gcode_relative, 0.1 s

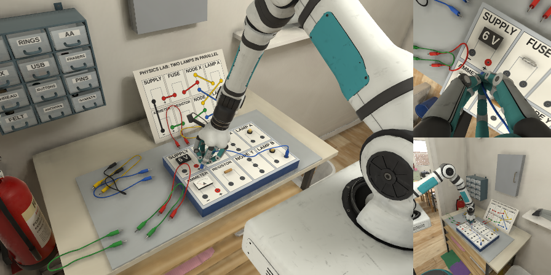R 593 24 105, 12 27 -96, -37 -88 -29, 1, tips 0 -11 148, 11 -5 148, 7 4 146, -3 5 146, -7 -4 146. Base. Camera -42 413 811, 66 -41 -63, -52 -85 1

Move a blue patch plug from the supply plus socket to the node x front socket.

G91 G1 X0.0 Y0.0 Z0.0 A0.0 B0.0 C0.0 S0.0
M100 (thumb) 0.0 3.7 -2.8
M100 (index) -1.6 0.5 -0.5
M100 (middle) -2.8 1.4 -0.1
M100 (little) 0.7 2.2 -1.5
